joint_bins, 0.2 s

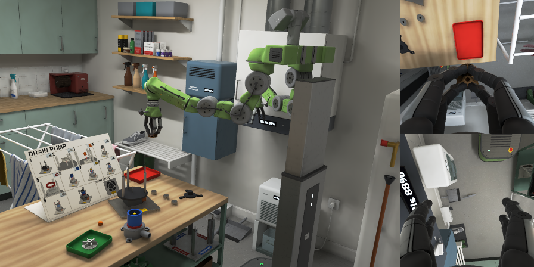R joints 27 -14 90 35 122 145 5, 465 -394 210, 0 0 -100, 0 100 0, 126, tips 18 -74 147, 18 74 147, -18 74 147, -18 -74 147. L joints 27 23 60 29 122 145 -86, 558 437 236, -1 0 -100, 100 -2 -1, 0, tips 19 6 146, 18 -6 146, -18 -6 146, -18 7 146. Torso joints 847. Base. Camera -882 1654 759, 65 -72 -26, -73 -68 5

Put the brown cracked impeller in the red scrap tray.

128 128 128 128 128 128 128 255 128 128 128 128 128 128 128 128 128 128 128 128 135 128 100 144 146 104 147 1 128 128 128 128 128 128 128 128 128 128 128 128 128 128 128 128
